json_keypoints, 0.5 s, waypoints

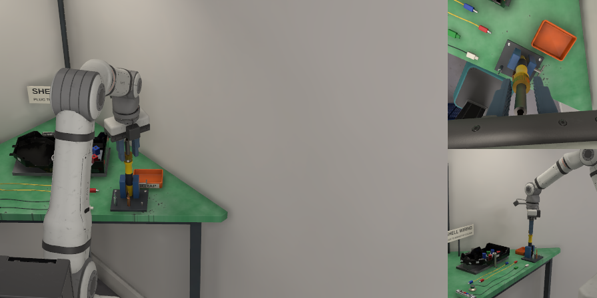R 561 -58 156, 0 1 -100, 58 -82 -1, 30. Camera -994 -341 1409, 79 1 -62, 4 -100 3
{"arm": {"points": [560.5, -58.8, 276.1, 546.2, -37.4, 156.2, 575.0, -78.2, 155.9]}}

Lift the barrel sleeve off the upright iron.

{"arm": {"points": [545.6, -62.4, 286.8, 552.3, -35.4, 167.9, 567.6, -78.6, 167.7]}}
